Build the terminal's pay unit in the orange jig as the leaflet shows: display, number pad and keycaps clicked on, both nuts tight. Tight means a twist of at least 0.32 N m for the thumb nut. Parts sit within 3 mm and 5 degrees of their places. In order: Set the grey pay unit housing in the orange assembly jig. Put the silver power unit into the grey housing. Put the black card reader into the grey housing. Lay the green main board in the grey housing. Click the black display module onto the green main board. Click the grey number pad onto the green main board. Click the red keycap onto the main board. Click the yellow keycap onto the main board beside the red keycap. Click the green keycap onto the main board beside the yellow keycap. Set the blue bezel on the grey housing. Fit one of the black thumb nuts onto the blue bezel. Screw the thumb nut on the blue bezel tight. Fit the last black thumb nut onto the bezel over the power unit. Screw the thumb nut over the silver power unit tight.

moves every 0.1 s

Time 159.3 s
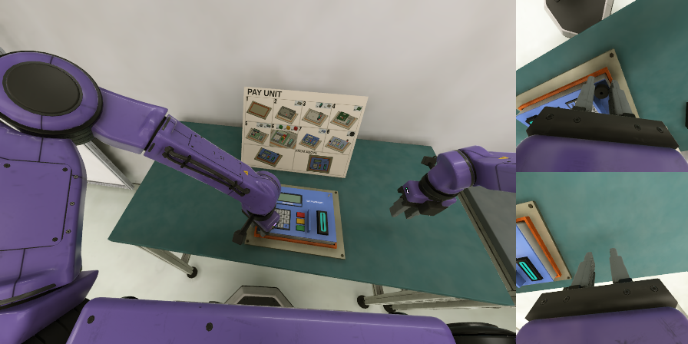C554 R601633306500600500599500486030e606520245 L498645299500600500425500566029e434536299

L499500501500511500500
L498500502500537499500e485515508
L498500503500539499500
hold
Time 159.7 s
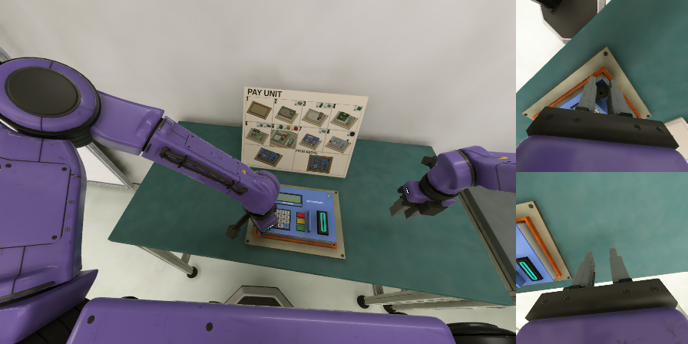C554 R601633306500600500599500486030e607520245 L498645299500600500446500584023e432538300

hold
L501500500500504500500
hold
hold
hold
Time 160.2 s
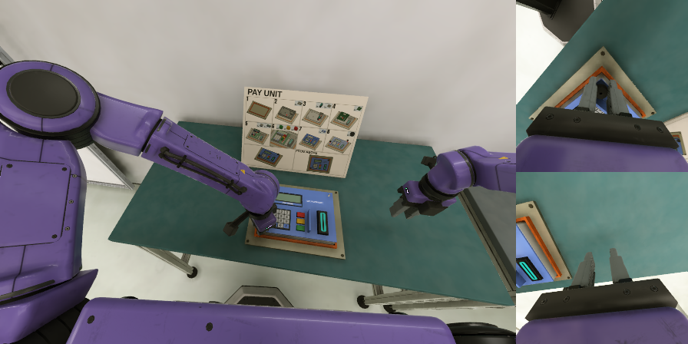C554 R601633306500600500599500486030e607520245 L498645300500600500451500587022e431539300

hold
L500500501500514500500
L500500502500526500500
L499500502500536500500e489515506
L499500503500538500500
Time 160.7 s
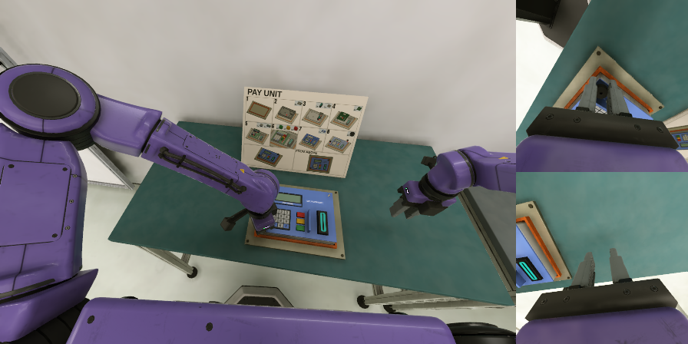C554 R601633306500600500599500486030e606520245 L498645300500600500468500595022e429541301

L500500502500530500500
hold
hold
hold
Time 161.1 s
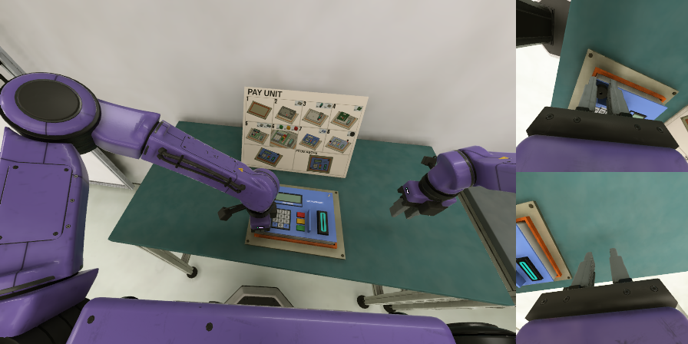C554 R601633306500600500599500486030e607520245 L497645301500600500491500600022e428544302

hold
hold
L501500499500503500510
L501500499500503500507
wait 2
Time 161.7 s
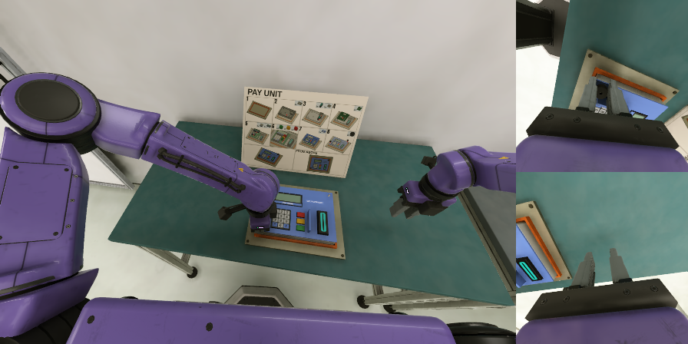C554 R601633306500600500599500486030e607520245 L498645301500600500493500600029e428544302

hold
L500500500
hold
hold
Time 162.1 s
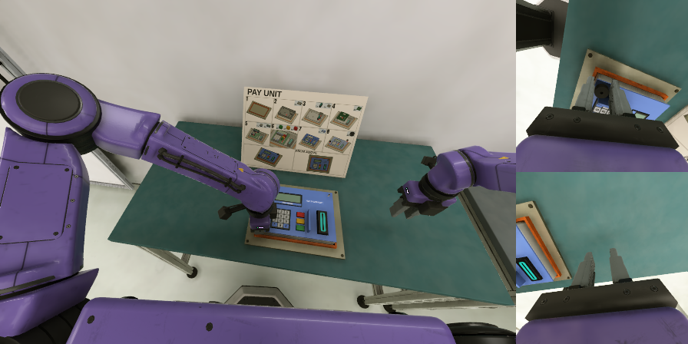C554 R601633306500600500599500486030e606520245 L497645301500600500494500600029e428544302

hold
L500490500
L500479500
L500471500e490486492
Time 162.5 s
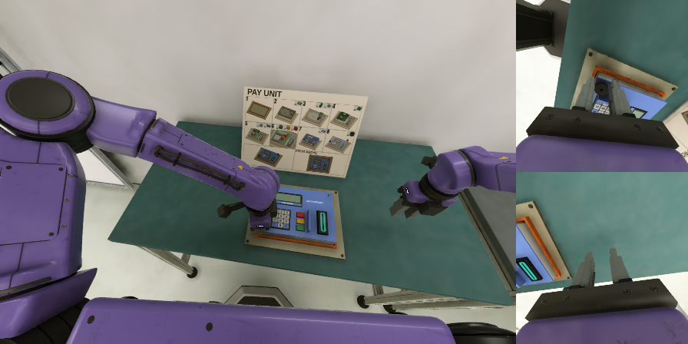C554 R601633306500600500599500486030e606520245 L497642301500600500494500600029e427543301

L500470500e489489493
L500479499e492492495
L500488500
hold
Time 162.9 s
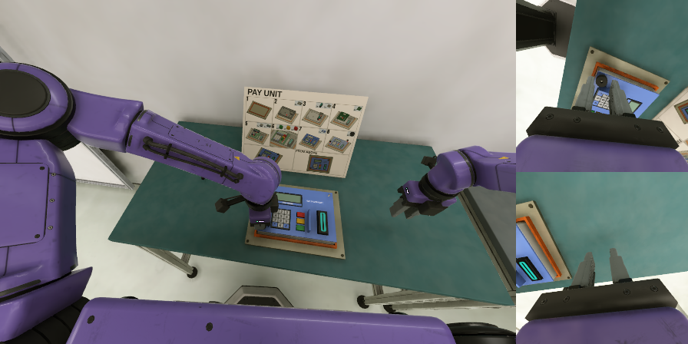C554 R601633306500600500599500486030e607520245 L498635301500600500494500600029e424540299

hold
hold
hold
B504500495
B514500481
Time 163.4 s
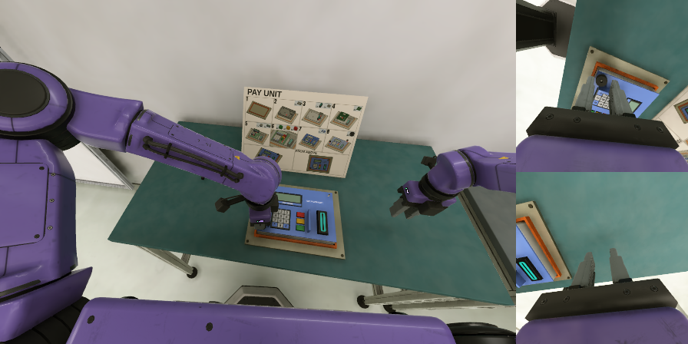C554 R601633306500600500599500486030e607520246 L498635301500600500494500600029e424539300

B528499464
R503502503 L502501503 B537499456
R503503504 L502501505499500500500 B538499458
B531500466
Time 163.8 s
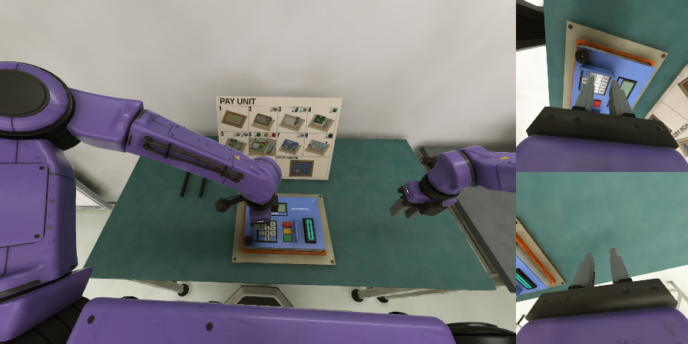C554 R601633306500600500599500486030e606520244 L497635300500600500494500600029e424539298

L499499498 B517500482
R498497495 L498498494
R497496495
hold
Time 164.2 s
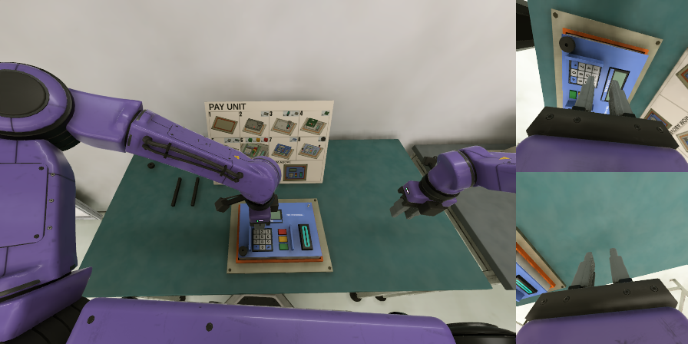C554 R601633306500600500599500486030e607520246 L498635301500600499494501600029e424539300

hold
hold
hold
hold
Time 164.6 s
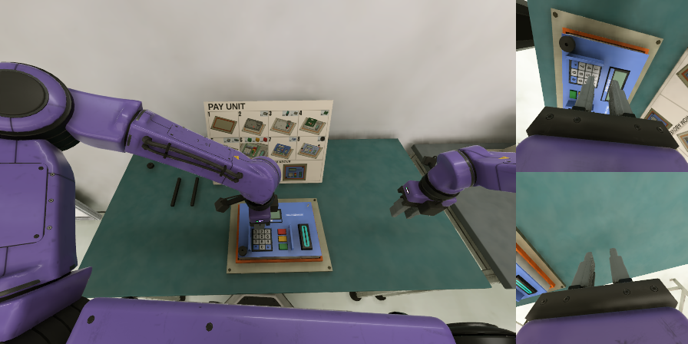C554 R601633306500600500599500486030e606520244 L497635300500600499494501600029e423539299

hold
hold
hold
L492500506
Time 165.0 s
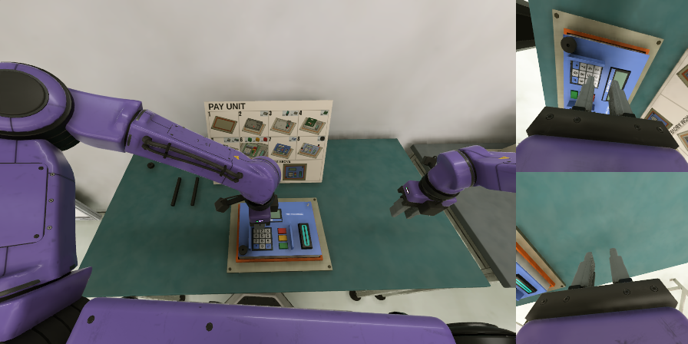C554 R601633306500600500599500486030e607520245 L497635301500600499494501600029e424539299

L481500512500499500503
L464500521
L452500529500498500500e454507489
L443500534500498500500e447511485
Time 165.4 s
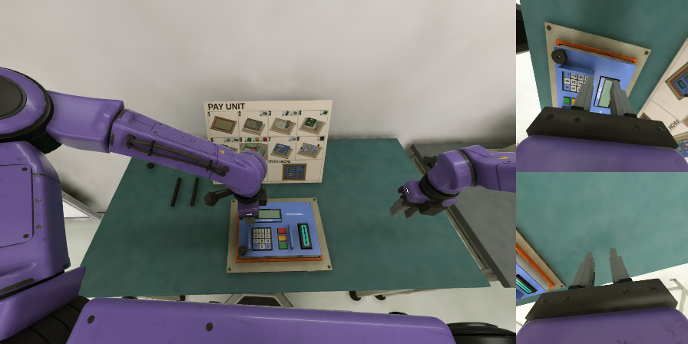C554 R601633306500600500599500486030e606520245 L489635306500600500493501600032e415540298

L439501537500498500504e445513482
L437501538500498501500e448514479
L437500538500498501500e451514477
L437500538500497501500e457515477
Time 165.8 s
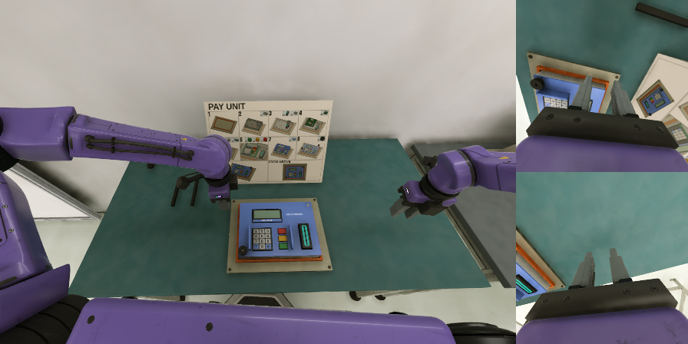C554 R601633306500600500599500486030e607520245 L470635318501600499491501600036e398545291

L437500538500497501504e462515477
L436501538
L436501539501498501500
L436500539501498501500
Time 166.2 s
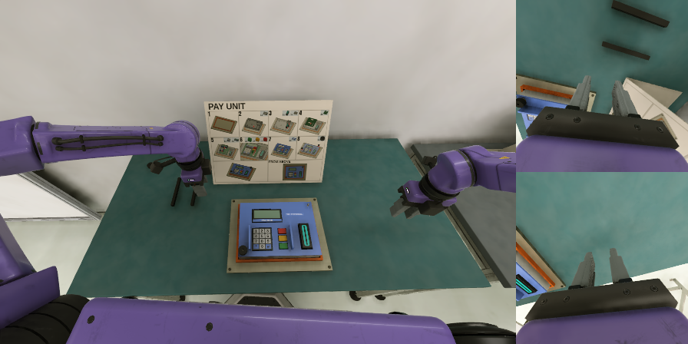C554 R601632306500600500599500486030e607520245 L449635330500600499488501599040e386549284

L437500539501497501504e480515485
L436500539500497501500
L436501538
L436501539500498500500
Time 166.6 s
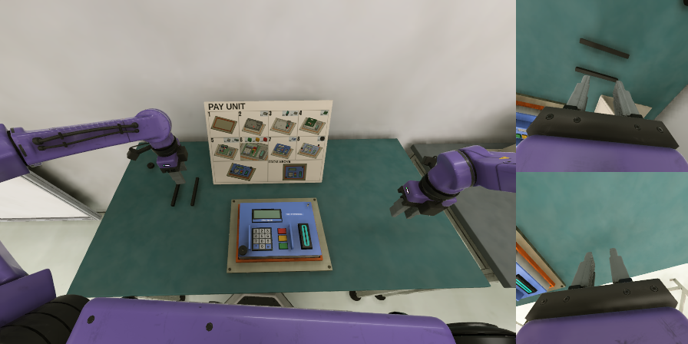C554 R601633306500600500599500486030e607520245 L429635342500600499486501599044e381554280

L436500538500498500504
L437500539501497501500
L437500539501497501500e503509507
L437500539501497501500e506512512
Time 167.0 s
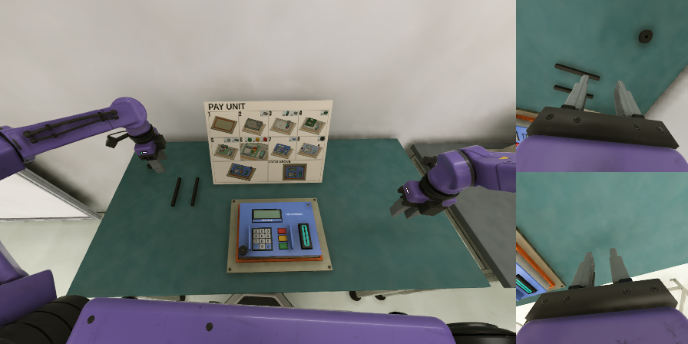C554 R601633306500600500599500486030e607520245 L409636355500600499483501599048e380557280

L437503538501498501504
L442512535501498501500
L450524530501498501500
L466530522
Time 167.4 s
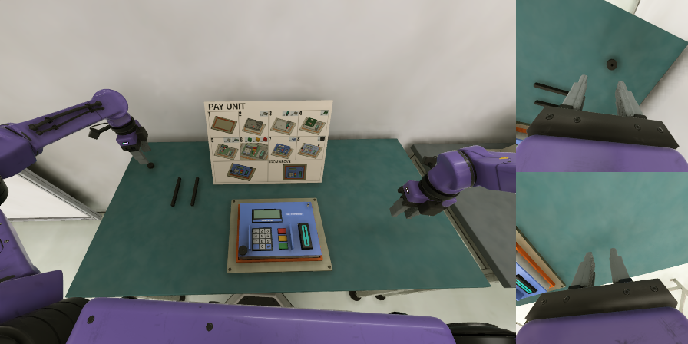C554 R601633306500600500599500486030e607520245 L391639366500600499481501598052e384562285

L481531513
L493524507
L498516503
hold
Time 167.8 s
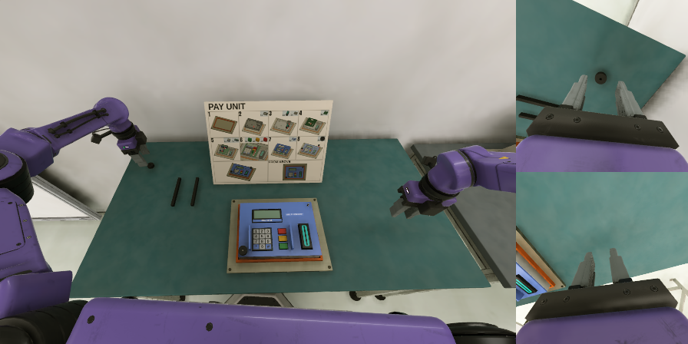C554 R601633306500600500599500486030e607520245 L386647369500600500480500598052e387566289

L500504500
hold
hold
hold
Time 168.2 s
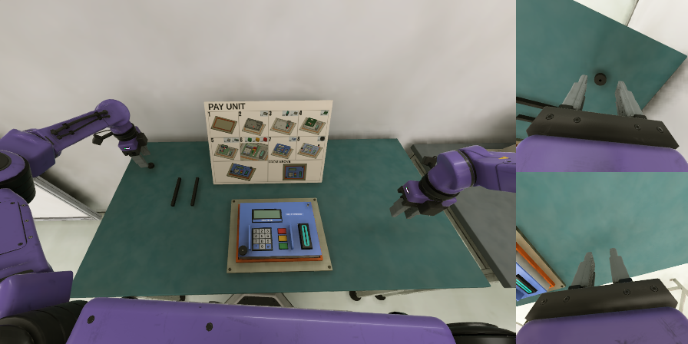C554 R601633306500600500599500486030e607520245 L386648369500600500480500598052e387567289

hold
L503504499500500500493
L505509498500500499489
L505516498
L503519499500500500497
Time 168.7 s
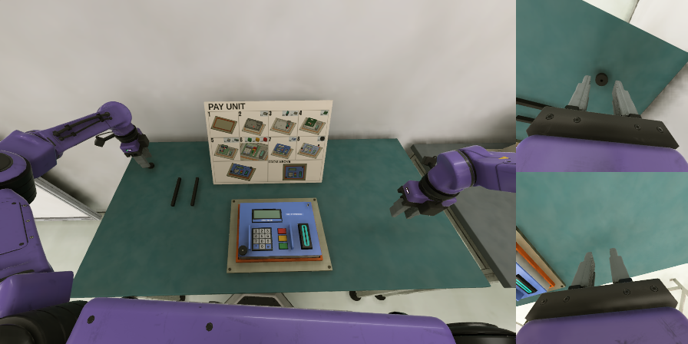C554 R601633306500600500599500486030e607520245 L387650369500600500480500598041e387567290

L502521500500500500500
L501520500
L501514500
L500508500
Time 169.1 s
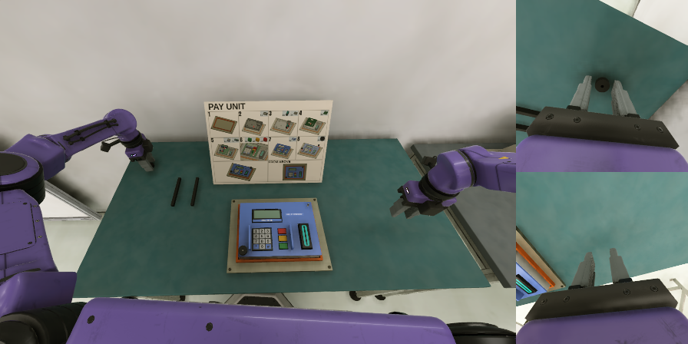C554 R601633306500600500599500486030e607520245 L387657369500600500480500598038e388570291

hold
L500501500500500500462
hold
hold
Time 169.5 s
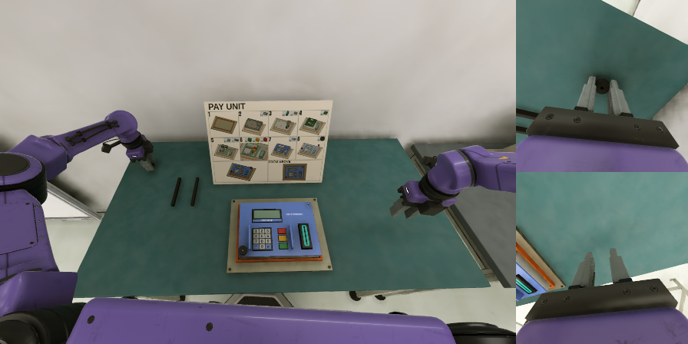C554 R601633306500600500599500486030e607520245 L387658369500600500480500598023e388571291

hold
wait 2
L500489500
L500477500e494492494
L500458500
